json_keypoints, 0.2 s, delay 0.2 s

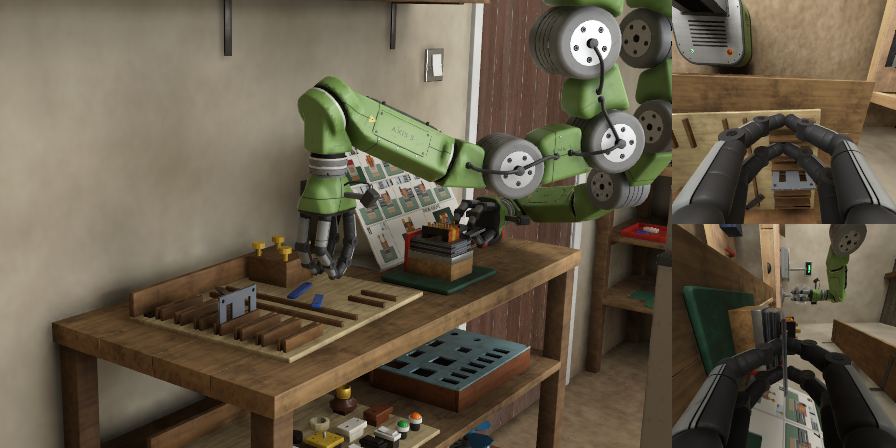R 410 -78 92, 0 100 -2, 0 2 100, 0, tips 18 -6 145, 18 8 146, -18 8 146, -18 -6 146. L 335 500 137, 0 0 -100, -1 100 0, 0, tips 19 7 145, 18 -6 146, -18 -7 145, -18 6 146. Base. Camera -525 1643 536, 58 -78 -22, -80 -60 2
{"right": {"points": [409.9, -197.5, 95.0, 409.8, -77.8, 82.3, 409.7, -77.3, 102.3], "thumb": [18.1, -6.3, 145.5], "index": [18.4, 7.7, 146.3], "middle": [-18.4, 7.7, 145.5], "ring": [-18.4, -6.2, 145.7]}, "left": {"points": [335.9, 499.9, 256.5, 335.3, 509.6, 136.5, 335.5, 489.6, 136.6], "thumb": [18.6, 7.2, 145.4], "index": [18.4, -5.8, 146.2], "middle": [-18.4, -6.8, 145.5], "ring": [-18.4, 6.2, 145.7]}, "base": [0.0, 0.0, 0.000]}

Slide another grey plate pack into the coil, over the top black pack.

{"right": {"points": [410.4, -186.9, 94.4, 410.4, -67.2, 81.9, 410.3, -66.8, 101.9], "thumb": [17.8, 20.8, 128.4], "index": [18.4, -35.2, 112.1], "middle": [-18.4, -33.2, 112.7], "ring": [-18.4, 33.3, 114.4]}, "left": {"points": [335.9, 499.9, 256.6, 335.3, 509.7, 136.6, 335.5, 489.2, 136.7], "thumb": [18.6, 4.7, 144.2], "index": [18.4, -2.2, 144.9], "middle": [-18.4, -3.6, 144.0], "ring": [-18.4, 2.5, 144.4]}}
